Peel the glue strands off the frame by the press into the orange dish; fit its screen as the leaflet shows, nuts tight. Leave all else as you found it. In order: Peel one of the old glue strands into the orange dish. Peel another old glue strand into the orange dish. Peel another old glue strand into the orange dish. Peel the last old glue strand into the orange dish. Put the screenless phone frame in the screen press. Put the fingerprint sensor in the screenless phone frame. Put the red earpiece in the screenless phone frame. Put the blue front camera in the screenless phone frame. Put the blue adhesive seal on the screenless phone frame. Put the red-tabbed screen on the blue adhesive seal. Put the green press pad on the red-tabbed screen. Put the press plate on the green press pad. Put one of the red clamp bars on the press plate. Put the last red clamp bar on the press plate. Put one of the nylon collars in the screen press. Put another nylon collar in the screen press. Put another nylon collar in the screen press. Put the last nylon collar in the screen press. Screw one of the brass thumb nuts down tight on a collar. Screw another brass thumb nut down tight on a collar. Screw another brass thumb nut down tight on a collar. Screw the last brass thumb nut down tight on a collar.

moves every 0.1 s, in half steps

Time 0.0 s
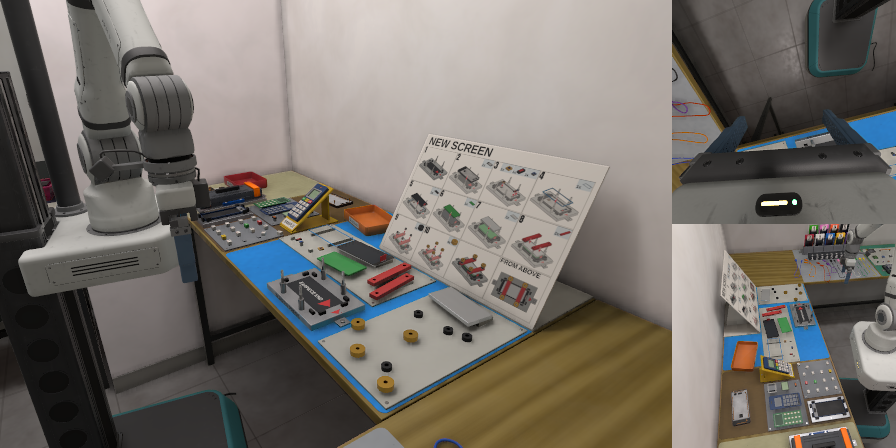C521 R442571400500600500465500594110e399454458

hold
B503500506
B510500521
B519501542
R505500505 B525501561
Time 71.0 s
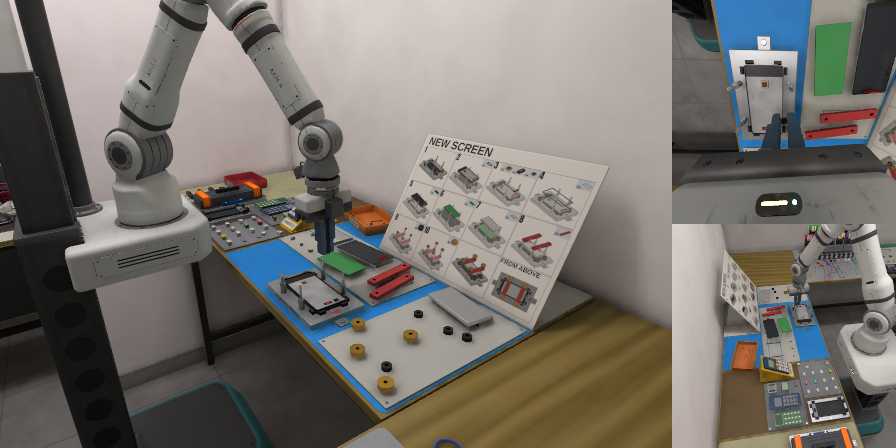C521 R493595456501600501580499561009e440463477

R528528410498518500500
R520560439498512500500
R510578467
R502576488
R500556498
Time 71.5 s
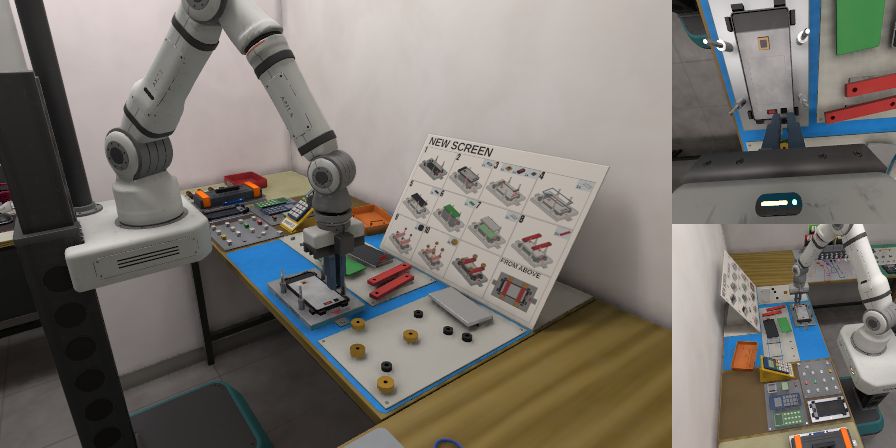C521 R497609442500600500585500553009e450474466

R500530500
hold
hold
hold
hold
R502502502
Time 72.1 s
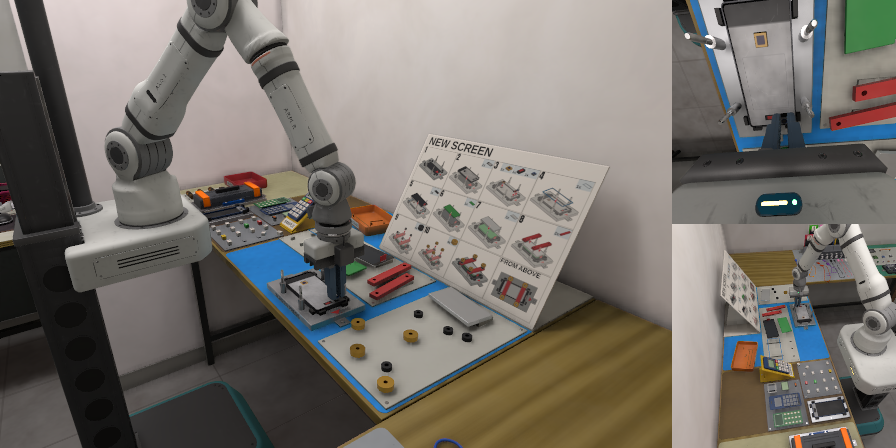C521 R497613442501600500585499553009e452476465

R500506502
R500508500
R500510500
R500508500
hold
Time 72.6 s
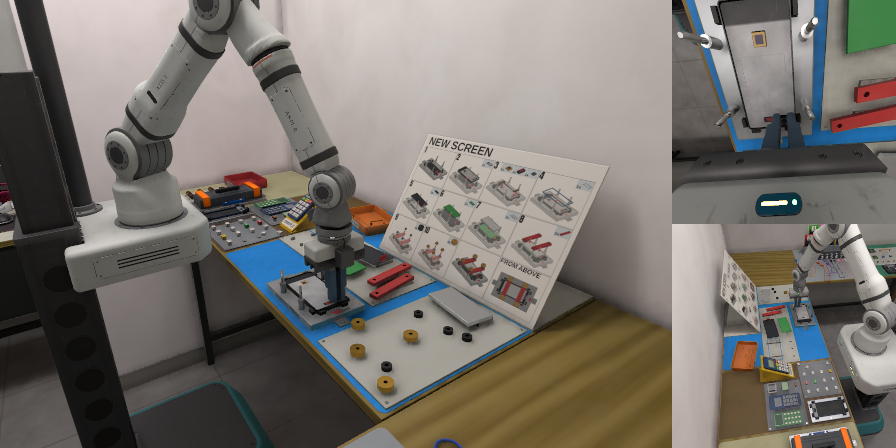C521 R498614442501600500585499553009e452477465

R500500500
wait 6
R500504500
hold
R500500500
hold
hold
hold
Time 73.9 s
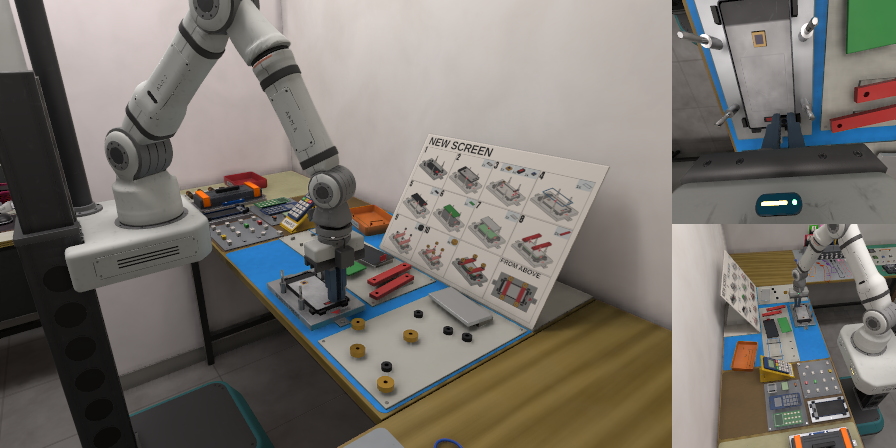C521 R498614442501600500585499553009e452477465

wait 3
R500498500
R500496500
hold
hold
R500504500
R500508500
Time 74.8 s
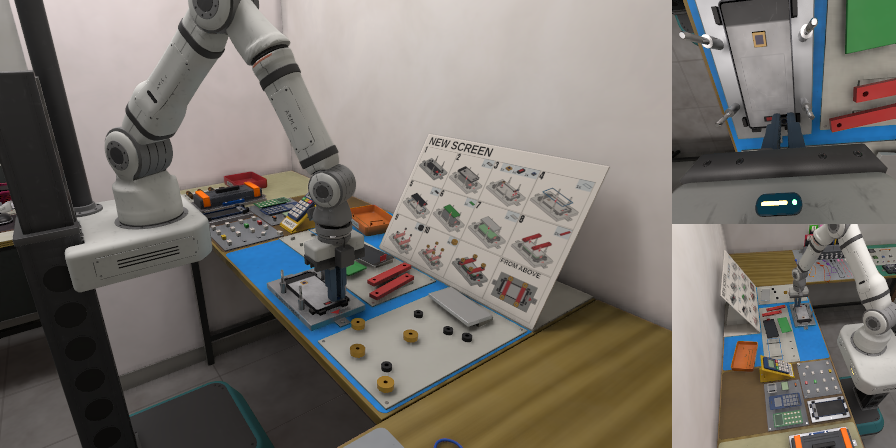C521 R498614442501600500585499553009e452477465

hold
R500500500
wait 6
R500502500
R500504500
hold
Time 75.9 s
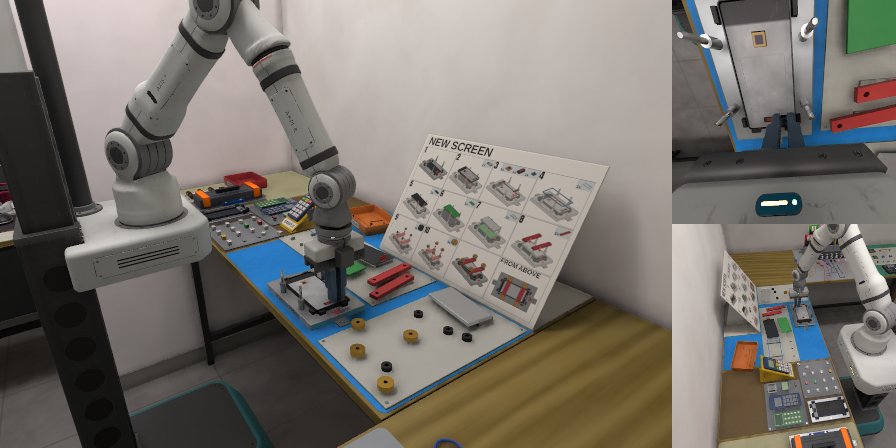C521 R498614442501600500585499553009e452477465

hold
hold
R500502500
R500500500
hold
R500502498
R500504498
hold
R500500500
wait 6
R500502500
R500504500
hold
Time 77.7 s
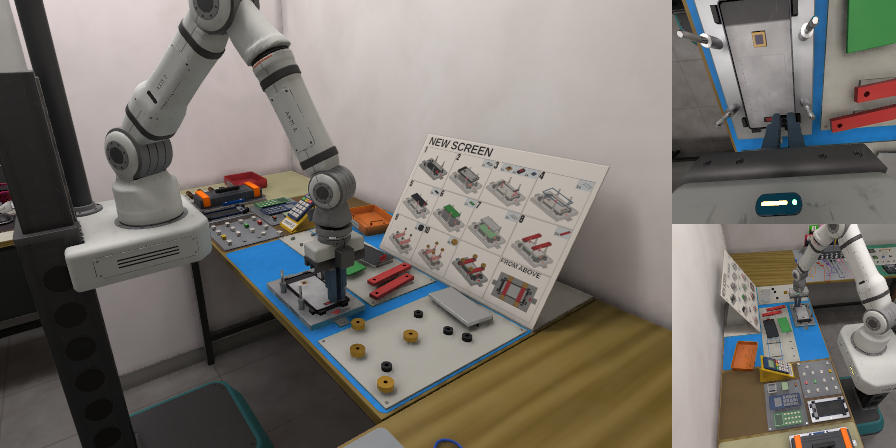C521 R498614442501600500585499553009e452477465

hold
R500500500
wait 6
R500498500
R500496500
R500496502
R500500502
R500506502
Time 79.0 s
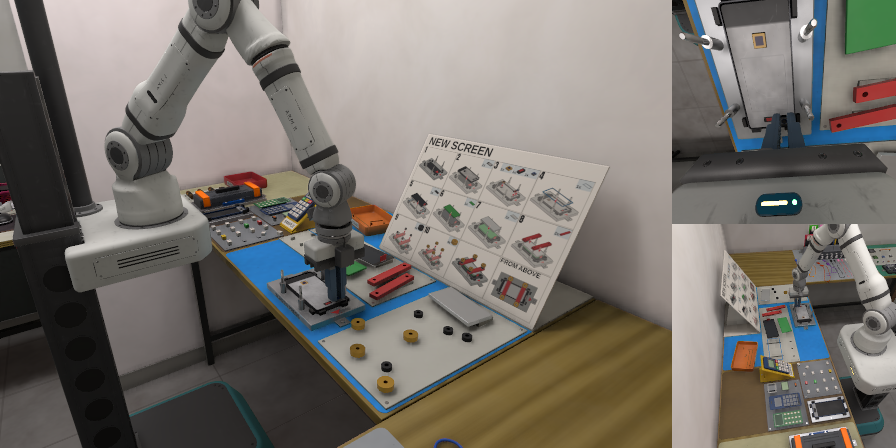C521 R498614442501600500585499553009e452477465

R500508500
hold
R500500500
hold
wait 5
R500498500
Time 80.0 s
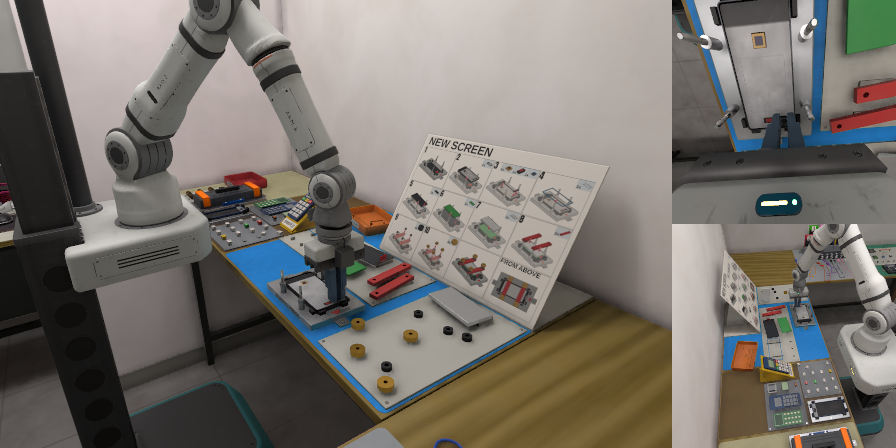C521 R498614442501600500585499553009e452477465

R500496500
R500496498
R500500498
R500506498
R500508500
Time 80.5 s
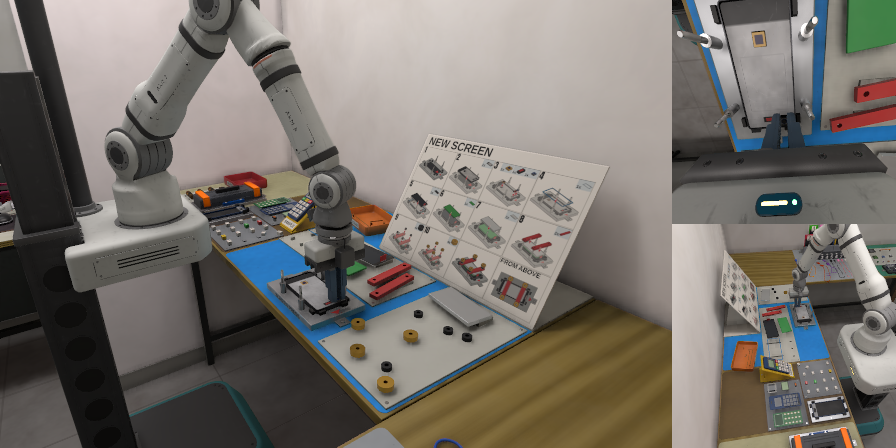C521 R498614442501600500585499553009e452477465

hold
R500500500
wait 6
R500504500
hold
R500500500
hold
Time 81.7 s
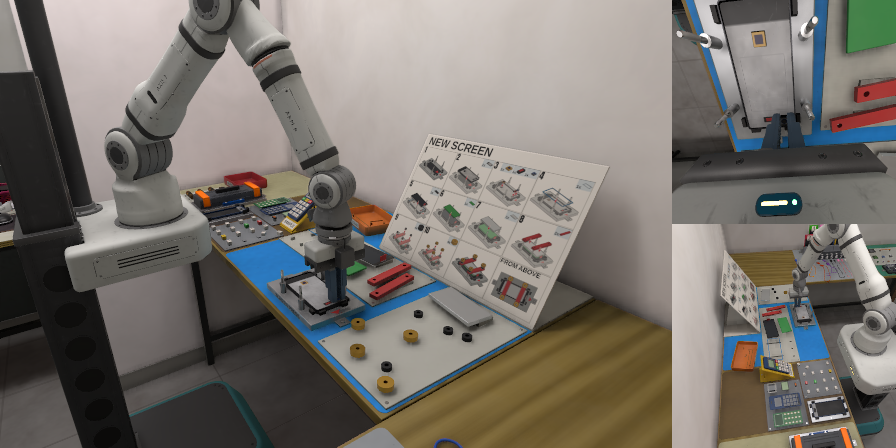C521 R498614442501600500585499553009e452477465

hold
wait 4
R500498502
hold
R497498504
hold
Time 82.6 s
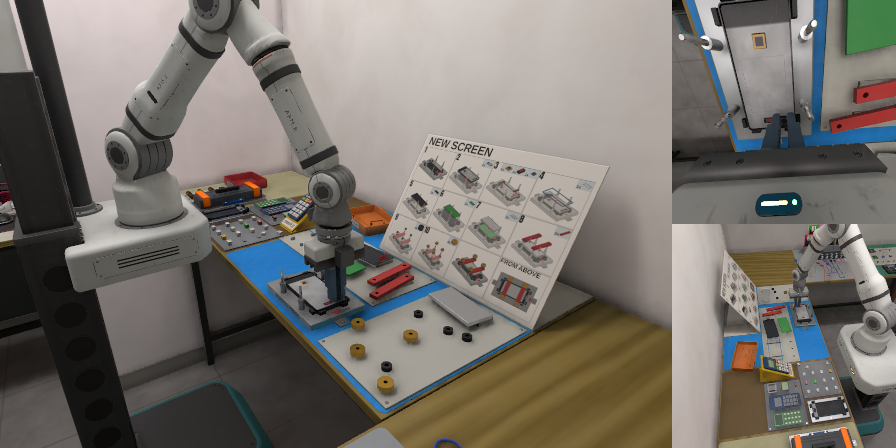C521 R497614442501600500585499553009e452477465

R498502502
R498506502
hold
R500500500
hold
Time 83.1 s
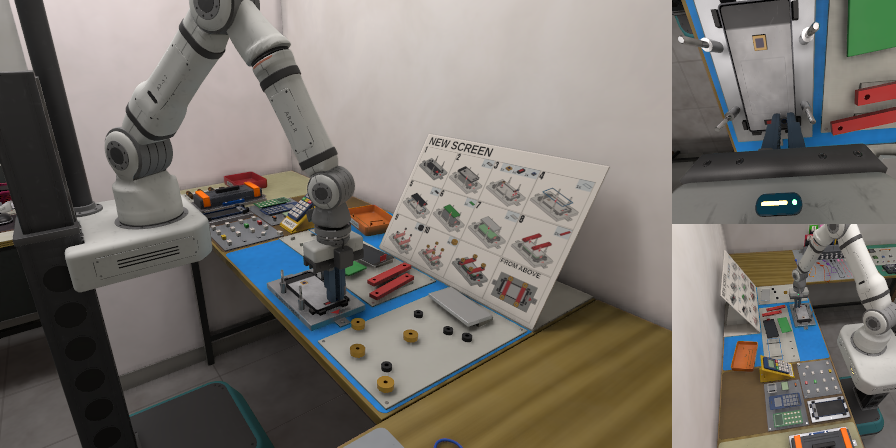C521 R497614443501600500585499553009e452477465

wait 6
R500502500
hold
hold
hold
R500500500500500500504
hold
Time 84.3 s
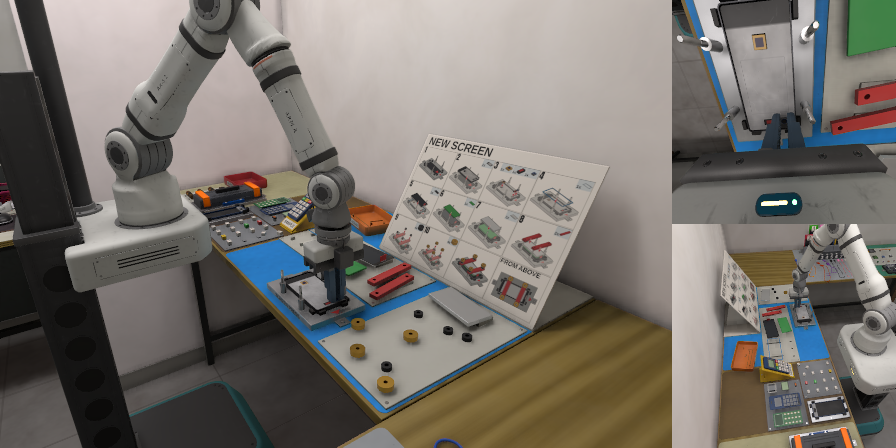C521 R497615442501600500585499553009e453477465

hold
hold
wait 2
R500498500
R498494500
R498478500
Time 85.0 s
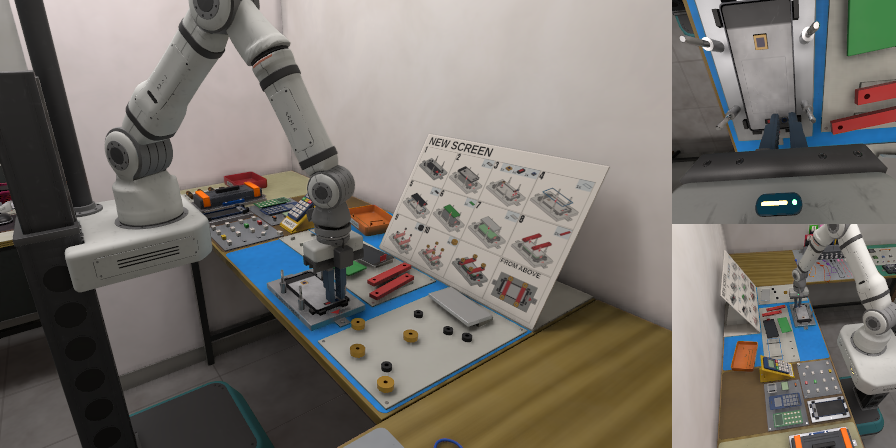C521 R497614442501600500585500553013e452477465

R500458500
R499434504
R500422512500500500519
R499428538
R497446567
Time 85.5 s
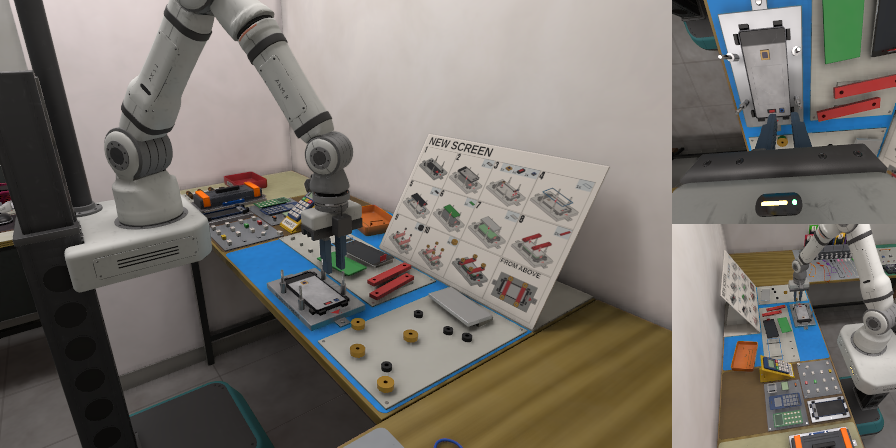C521 R497598447501600500585499553025e444468471

R496476593
R496498605
R497514609
R497518611
R497520611
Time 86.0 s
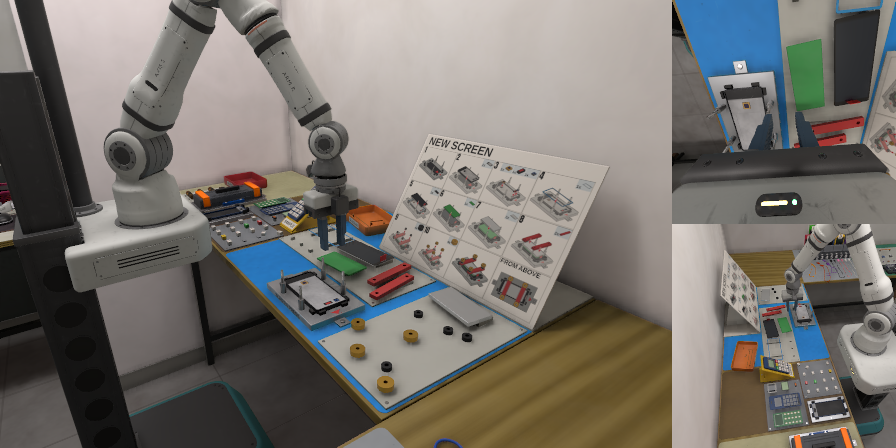C521 R496599474501600500585500553032e443464484

R497518611
R497518611
R495518611
R495520611
R497520609
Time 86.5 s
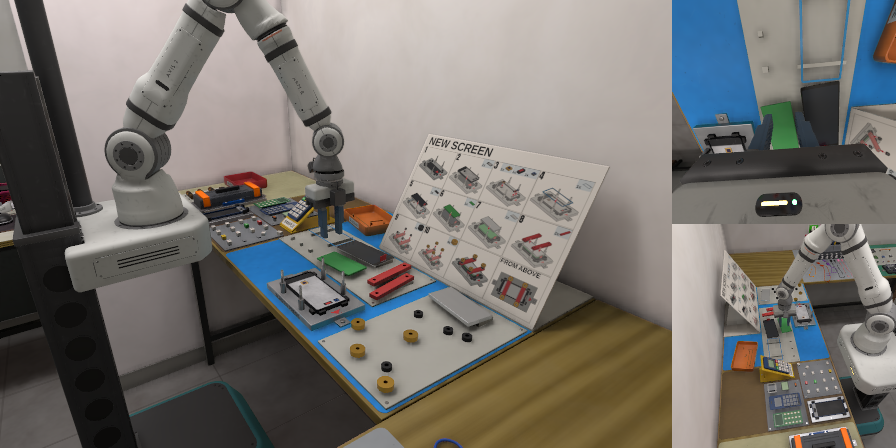C521 R495604501501600500585500553032e446465498

R497518609
R497518609
R496520607
R497522597
R498522573
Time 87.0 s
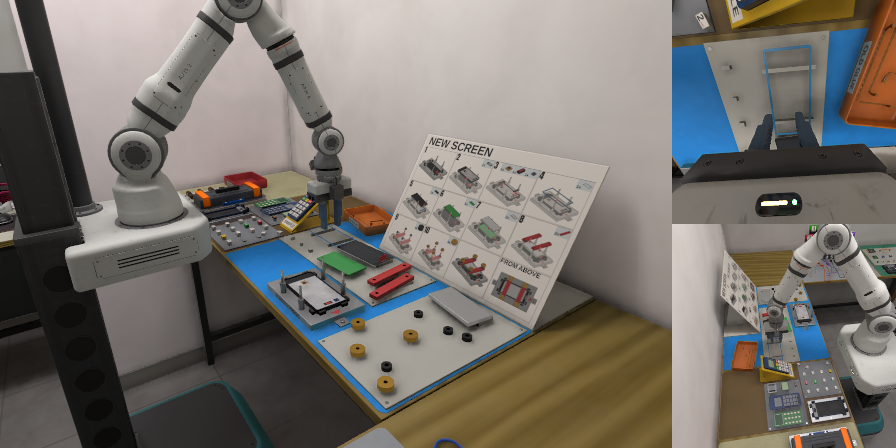C521 R495609527501600500584500553032e449469514

R500522545
R500514520
hold
hold
hold
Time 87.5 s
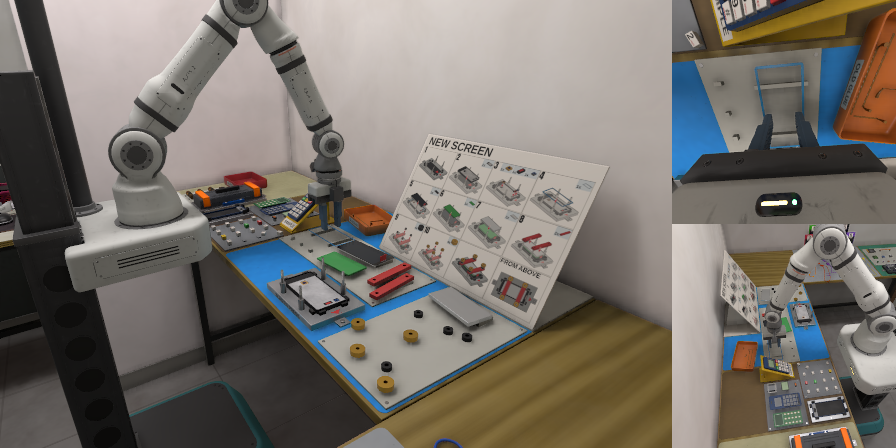C521 R495611531501600500584499553032e451471518

hold
R500500500500484500500
R500500500500468500500
R500500500500458500500
R500500500500458500500
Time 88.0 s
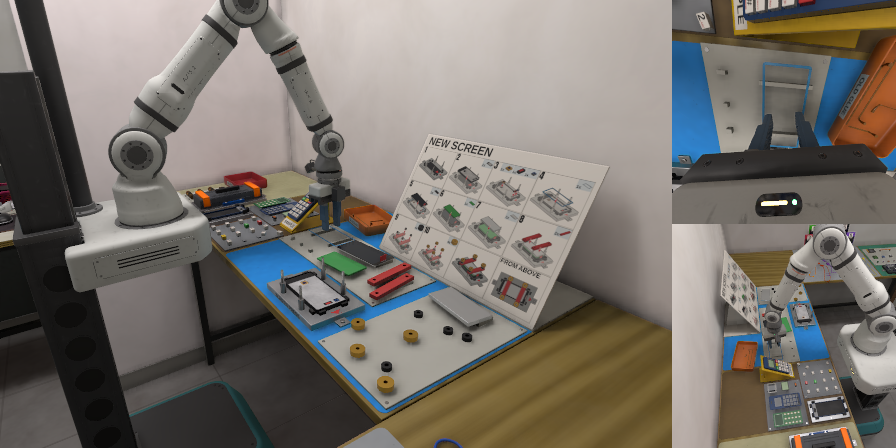C521 R495611531501600500571499570032e451471518

R500500500500458500500
R500500500500460500500
R500498500500460500500
R498498500500460500500
R498500500500458500500
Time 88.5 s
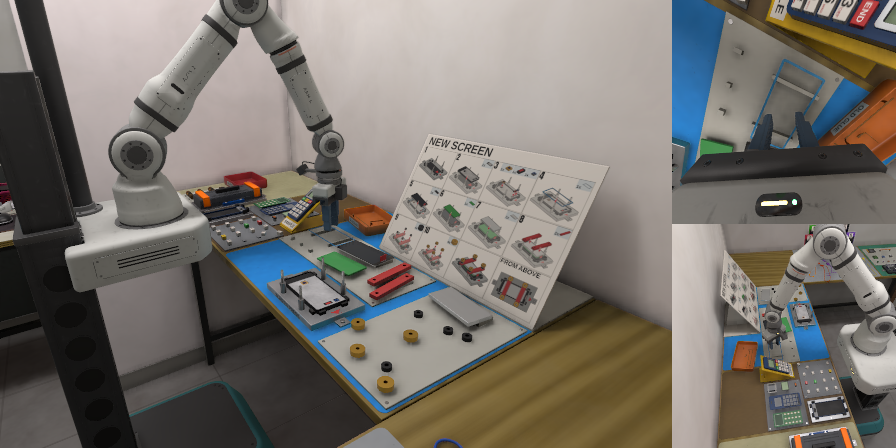C521 R495611531501600500543499590032e451471518

R500500500500460500500
R500500498500460500500
R500500498500462500500
R500500500500464500500
R500500500500466500500
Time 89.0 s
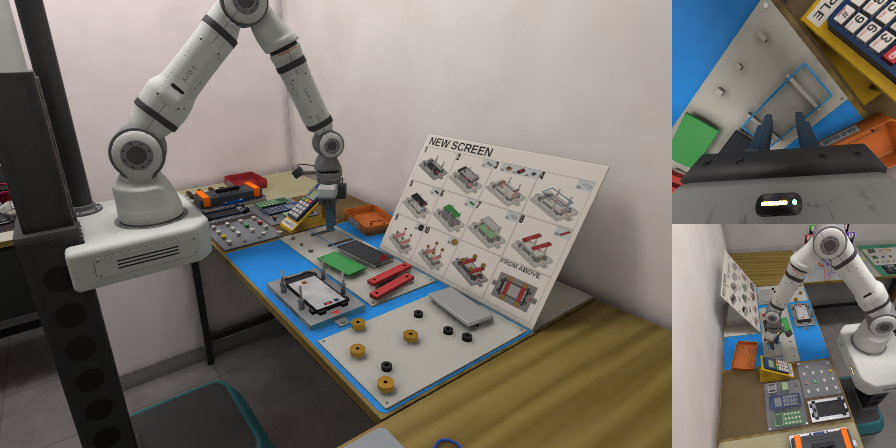C521 R495611531501600500511500599032e451471518

R500498500500466500500
R500498500500464500500
R500500500500464500500
R500500500500464500500
R500500500500466500500
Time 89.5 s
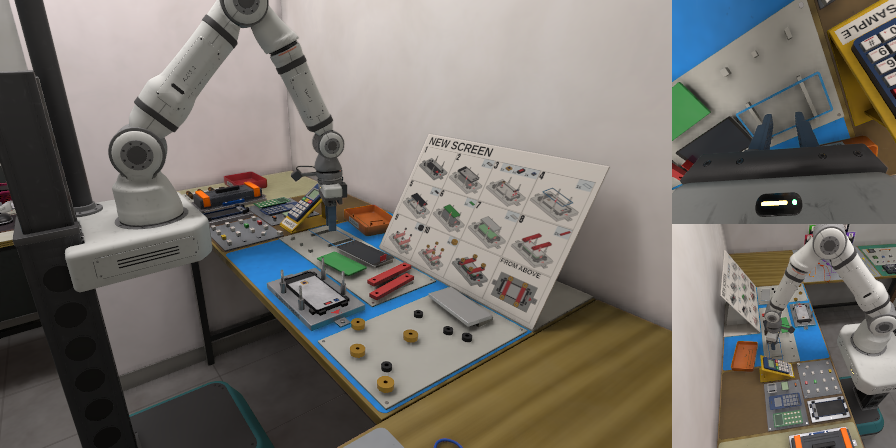C521 R495611531500600500480500598032e451471518

R500500500500464500500
R500500500500464500500
R500500500500464500500
R500500500500464500500
R498500500500464500500
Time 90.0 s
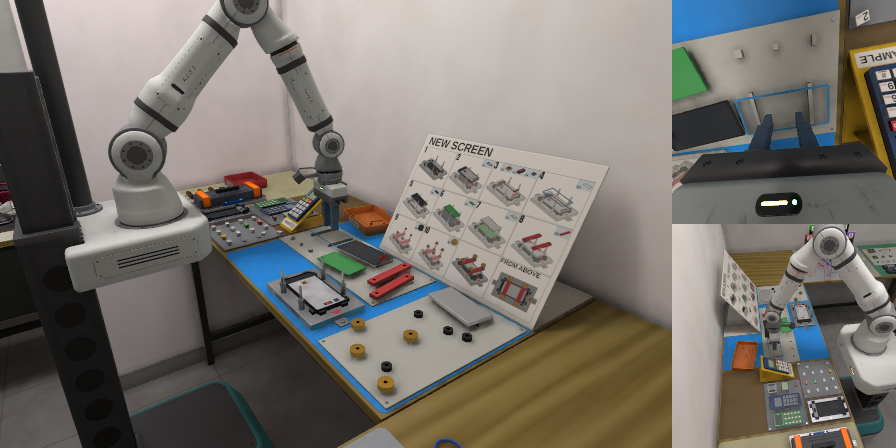C521 R495611531500600500451500587032e451472518

R500500500500476500500
hold
hold
hold
R498498500500486500500
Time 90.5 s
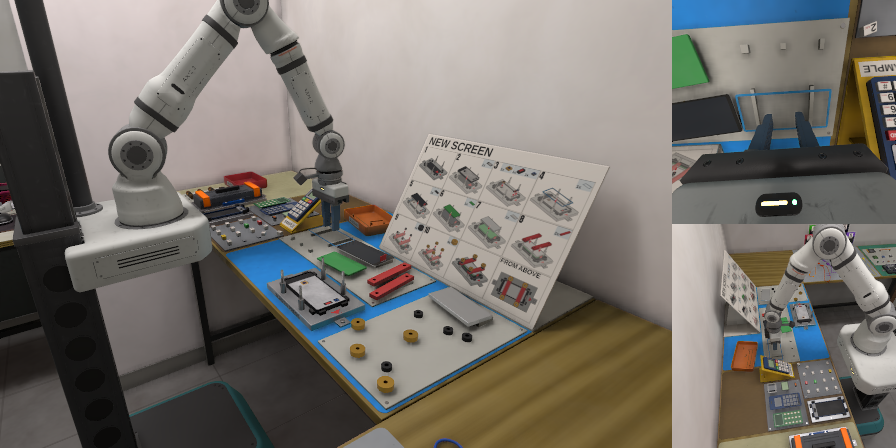C521 R495611531500600500444500583032e451472518

R498498500500472500500
R498500500500462500500
R500500500500462500500
R500500500500462500500
R500500500500462500500
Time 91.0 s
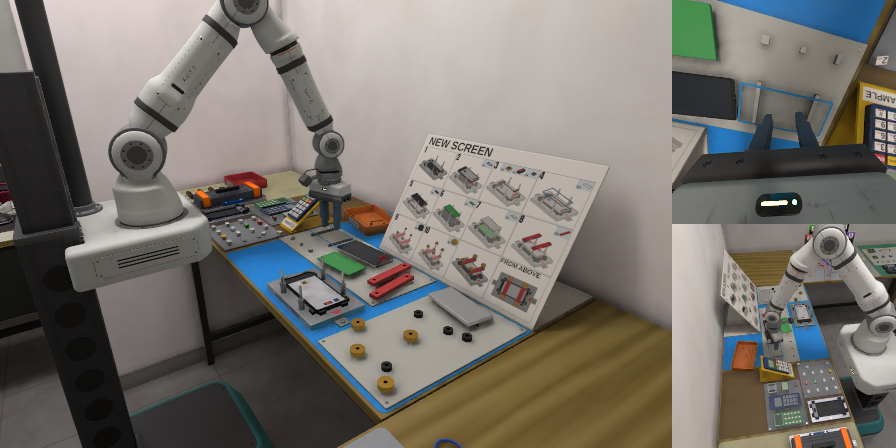C521 R495611531500600500421500561032e451471518

R500500500500460500500
R500500500500460500500
R500500500500462500500
R500500500500462500500
R500500500500462500500
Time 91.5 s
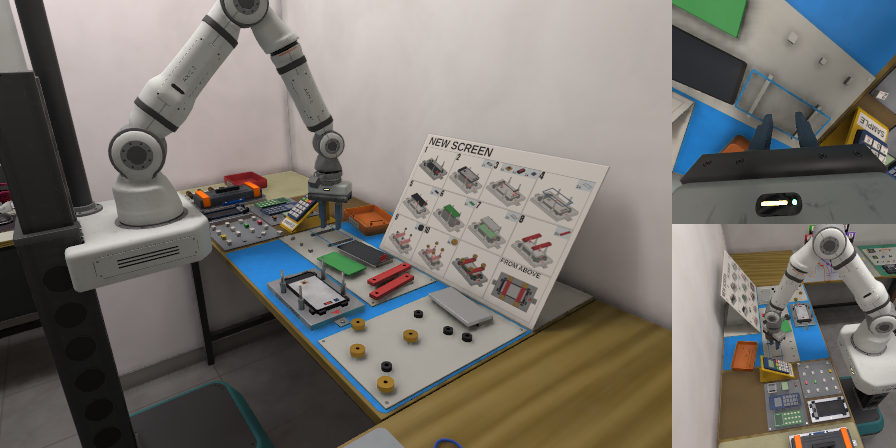C521 R495611531500600500405500531032e451472518

R500500500500462500500
R500500500500462500500
R500500500500460500500
R500500500500460500500
R500500500500460498500
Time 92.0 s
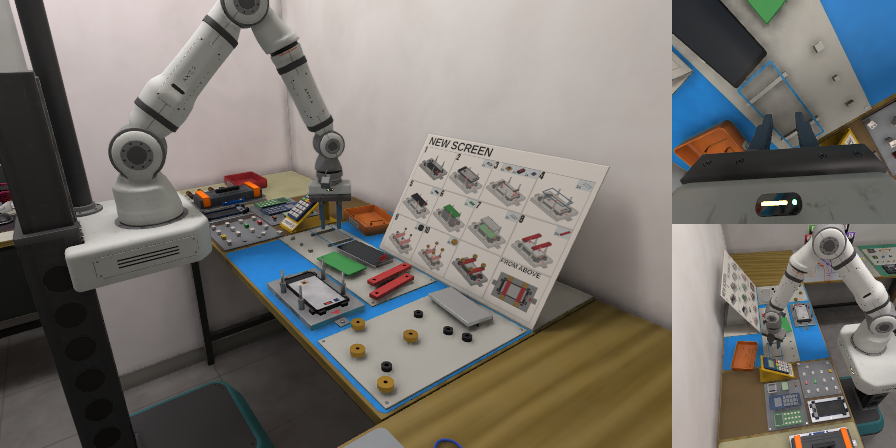C521 R495611531500600500400500498032e451472518

R500500500500462498500
R500500500500462500500
R498500500500460500500
R500500500500460500500
R500500500500460500500
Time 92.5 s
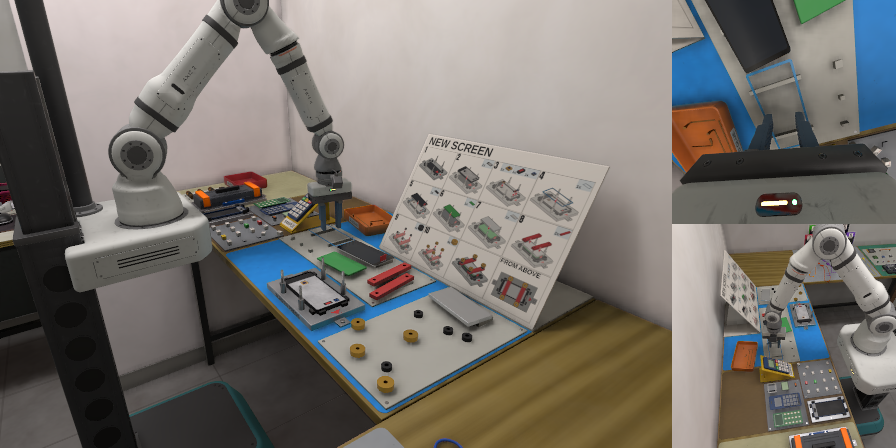C521 R495612531501600500407501464032e451472518

R500500500500462500500
R498506500500470500500
R498510498500480500500
R500522498500490500500
R500530500
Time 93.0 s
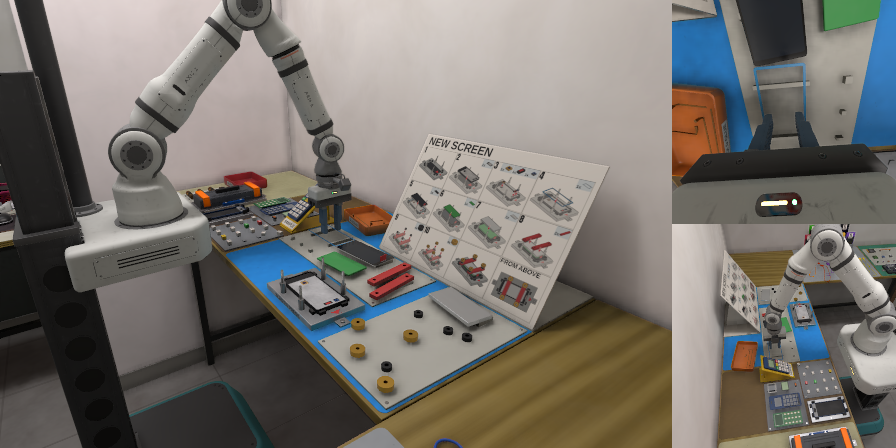C521 R495615531500600500415500447032e453473518

R500524500
R500510500
hold
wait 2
R500500500500500500512
hold
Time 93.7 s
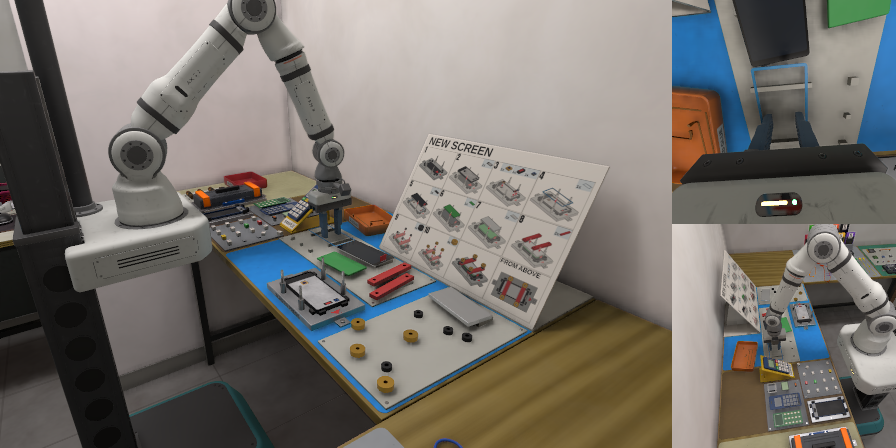C521 R495617531501600500415501447033e455475519

hold
hold
hold
hold
R498492502
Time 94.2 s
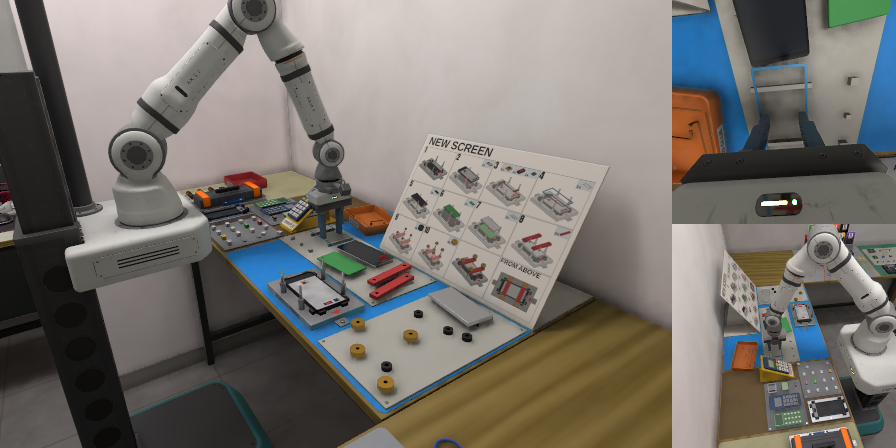C521 R495617531500600500415501447042e455475519

R497484504
R498468502
R499456496
R498440477
R495436454
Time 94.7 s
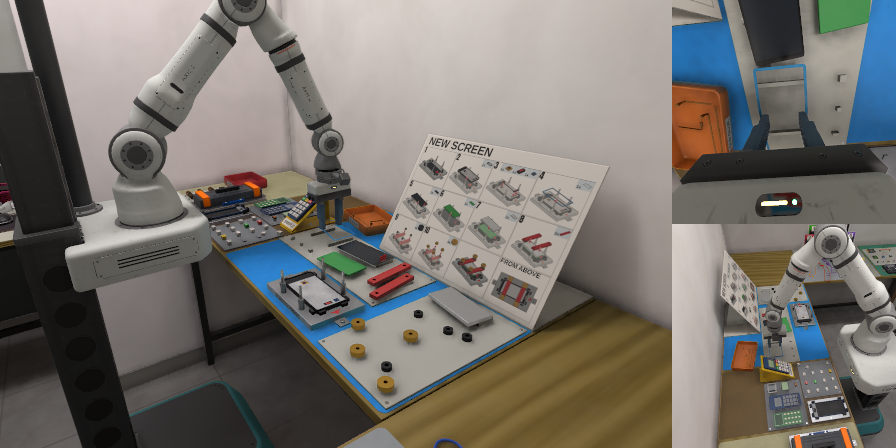C521 R494608530501600500415501447042e449469516

R494442427
R492456407500500498500
R490472394
R489480390
R491482390
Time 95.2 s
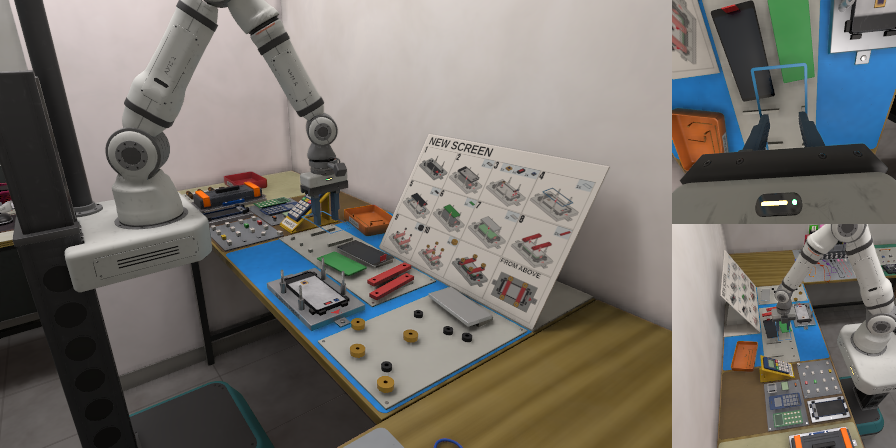C521 R492598508502600501415502447042e441462503

R491482390498500498500
R489482390
R489482390
R491482390
R491482390500500498500
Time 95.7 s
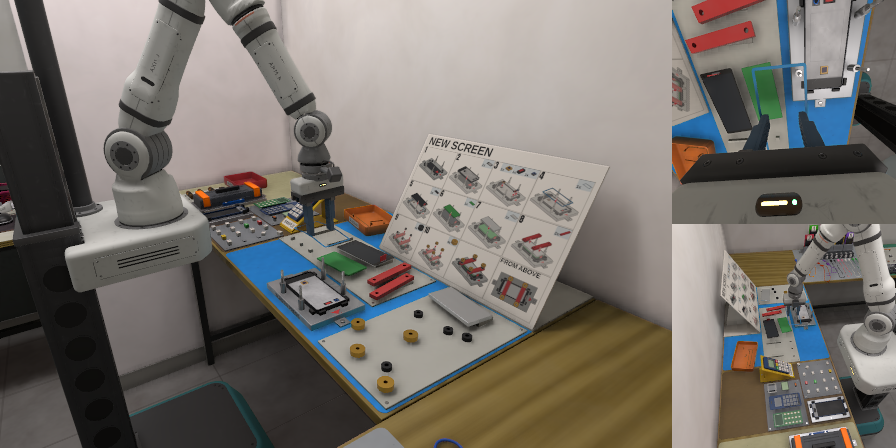C521 R489594480503600501415503447042e435459489

R491482390
R490488392498500498500
R492514403
R493544421
R496568448
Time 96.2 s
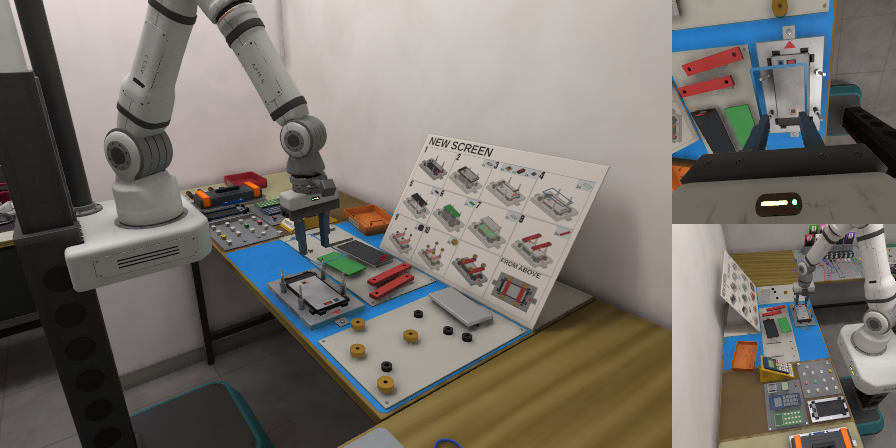C521 R487595455504600501416504447042e435461477

R499578473
R500570492
R500552498
R500526500
hold
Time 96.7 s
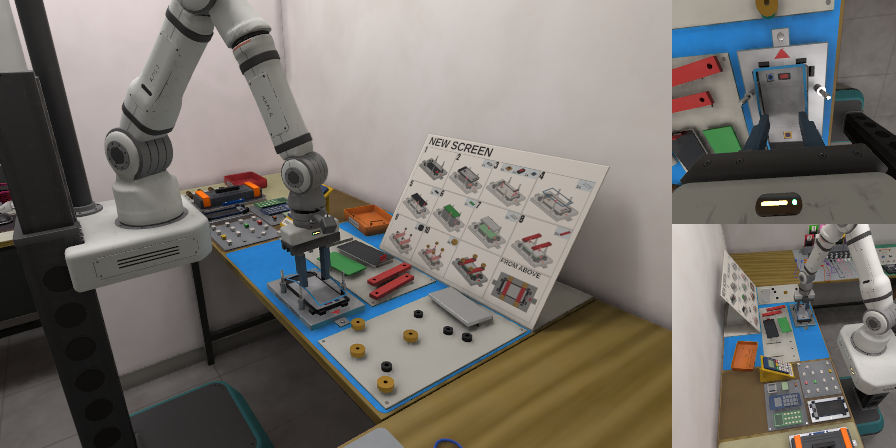C521 R487610452504600500416504447042e445469470

hold
hold
R498510502
R498520502
R498524502
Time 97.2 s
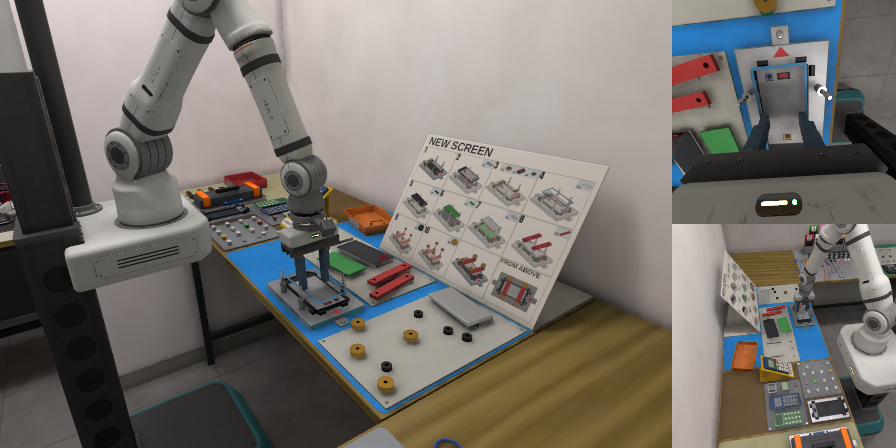C521 R486612452504600500416504447042e446470470

R500520500500500498500
hold
R498504502
R499500504502500500500
R497500506
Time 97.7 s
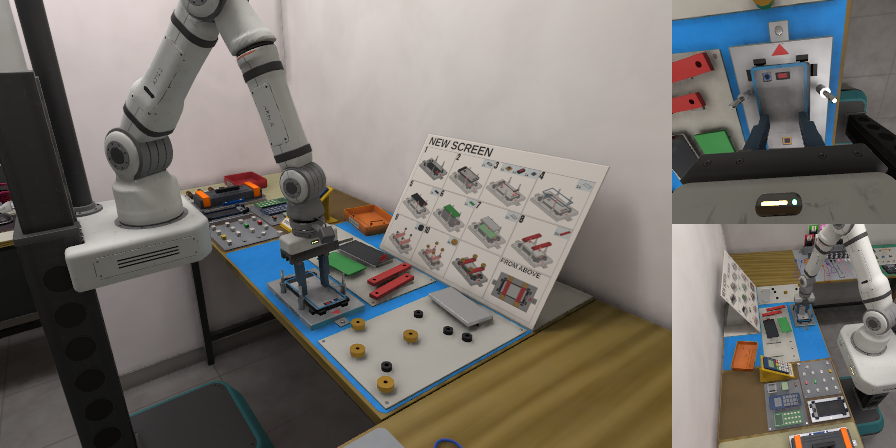C521 R486614452505600501416504447042e448471469

R497500504502500502500
hold
R498500498
R496500497
R496500497
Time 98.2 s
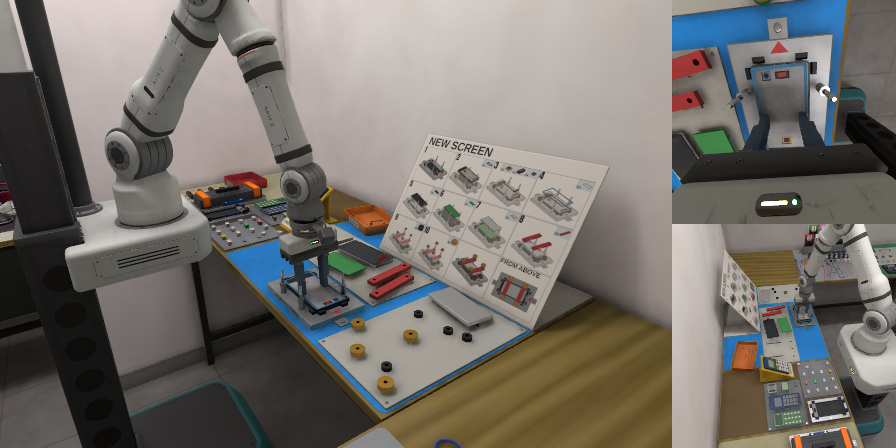C521 R485614452504600501416504447042e448471469

R498500500499502504500
R500502500497500506500
R502502500497500506500
hold
hold
